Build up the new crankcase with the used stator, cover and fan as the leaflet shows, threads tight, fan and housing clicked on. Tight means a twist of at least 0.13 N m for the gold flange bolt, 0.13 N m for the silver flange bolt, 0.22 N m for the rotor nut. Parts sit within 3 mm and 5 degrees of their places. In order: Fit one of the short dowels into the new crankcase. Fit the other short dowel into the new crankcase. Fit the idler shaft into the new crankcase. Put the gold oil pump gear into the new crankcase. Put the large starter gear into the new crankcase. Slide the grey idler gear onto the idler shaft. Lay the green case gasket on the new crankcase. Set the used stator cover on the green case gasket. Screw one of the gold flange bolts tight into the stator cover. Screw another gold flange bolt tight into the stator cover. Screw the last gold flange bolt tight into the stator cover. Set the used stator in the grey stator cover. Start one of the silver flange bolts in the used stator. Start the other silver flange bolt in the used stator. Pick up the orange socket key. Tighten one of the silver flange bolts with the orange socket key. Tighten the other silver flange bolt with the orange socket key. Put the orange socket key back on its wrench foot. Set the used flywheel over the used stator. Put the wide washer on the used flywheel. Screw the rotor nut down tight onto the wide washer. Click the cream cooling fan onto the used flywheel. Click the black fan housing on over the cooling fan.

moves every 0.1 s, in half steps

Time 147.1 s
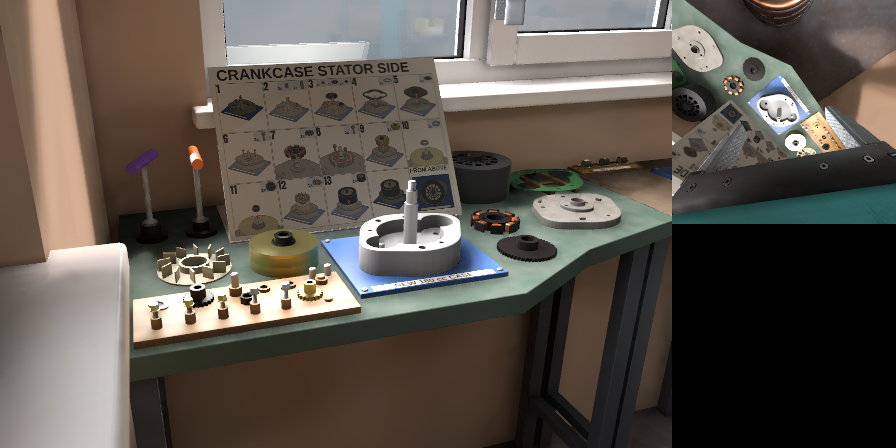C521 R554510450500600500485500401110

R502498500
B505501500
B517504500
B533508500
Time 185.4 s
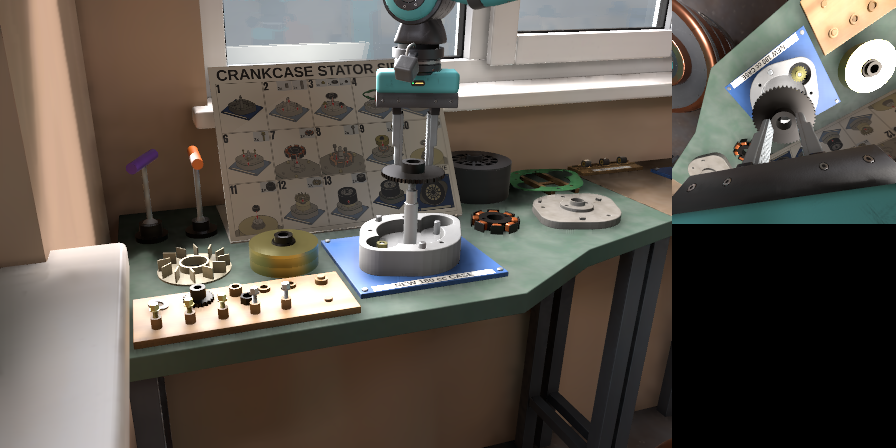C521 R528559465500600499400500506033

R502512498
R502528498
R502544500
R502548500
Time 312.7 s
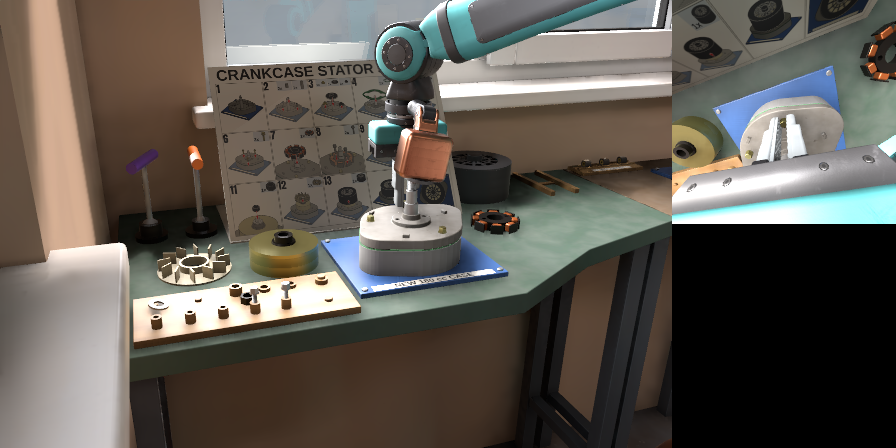C521 R528580481500600500598500519009

hold
hold
R500498498500506500500
R500498498500536500500
R500498498500572500500
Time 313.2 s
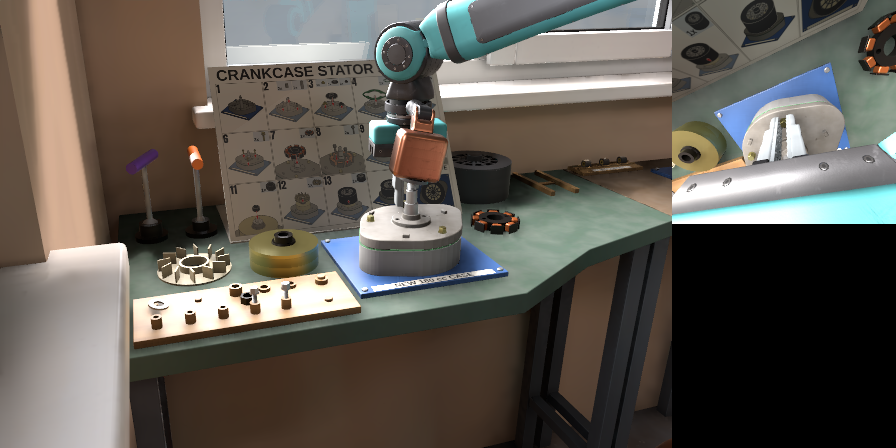C521 R528580481500600499600500507009

R500498498500606500500
R500498498500624500500
R500498498500632500500
R500498498502634500500
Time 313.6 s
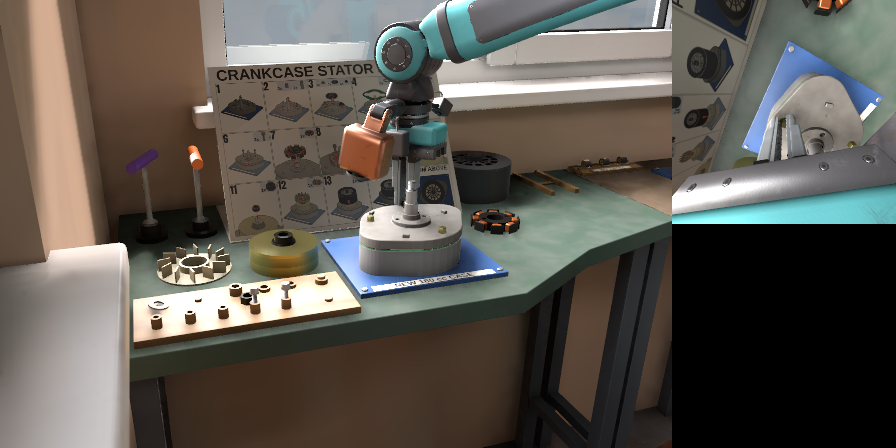C521 R528580480501600499578499437009

R500498498502634500500
R500498498502634500500
R500496498502634502500
R500496498502636502500
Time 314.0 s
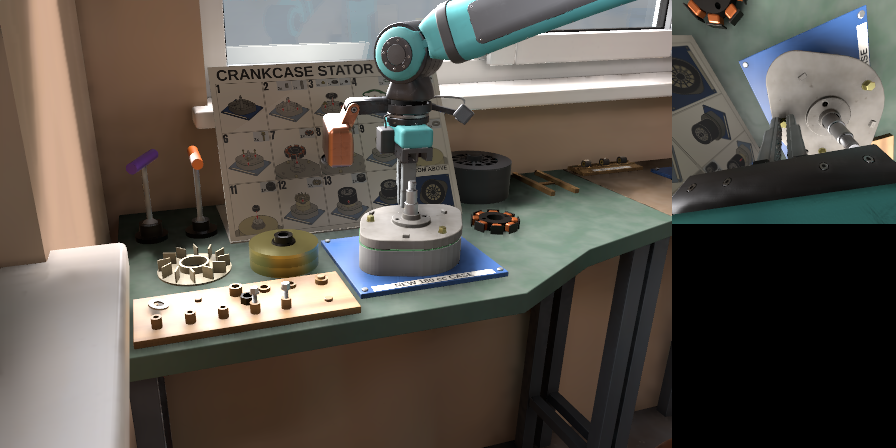C521 R528580480501600499506499400009

R500496498502636502500
R500496498502636500500
R500496500502634500500
R500496500502634500500
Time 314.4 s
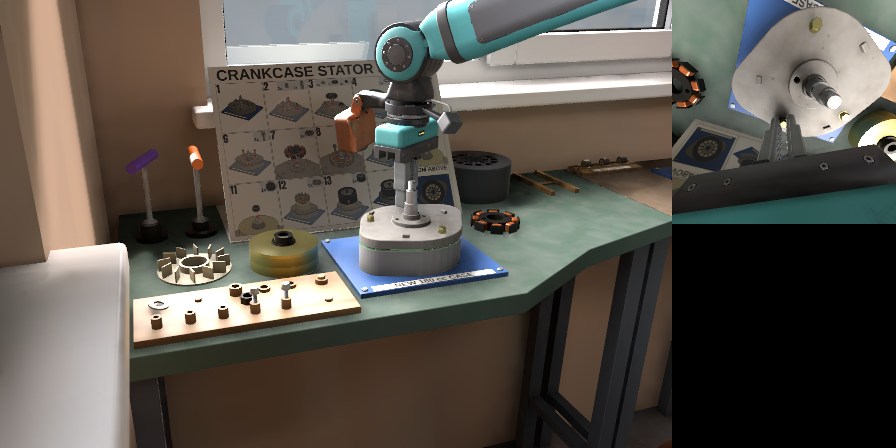C521 R528580480500600499430500429009

R500496500502634500500
R500496500502636500500
R500496500502636500500
R500496500502634500500
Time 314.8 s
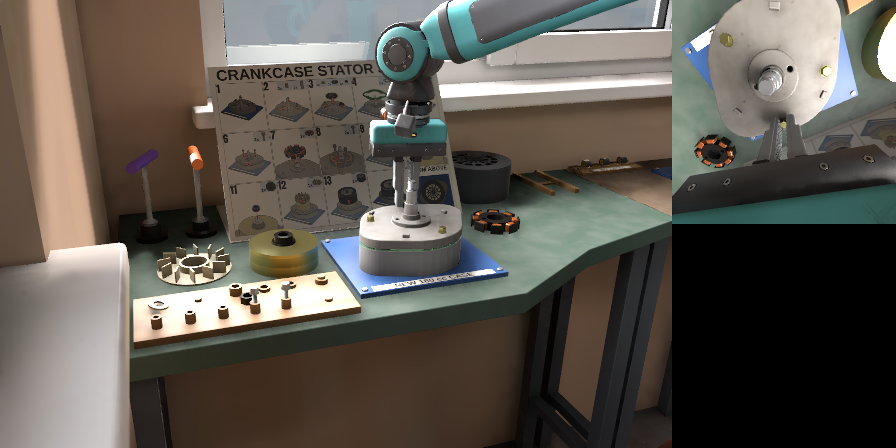C521 R528580480500600499400500504009

R500496500502634500500
R500496500500634498500
R500496500500636498500
R500496500500636498500
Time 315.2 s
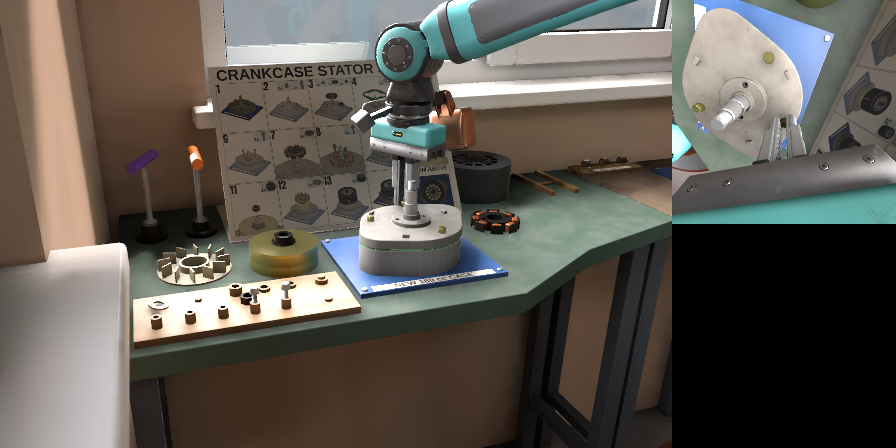C521 R528580480500600499436500577009

R500496500500634500500
R502496500500632500500
R502496500500624500500
R502496500500610498500
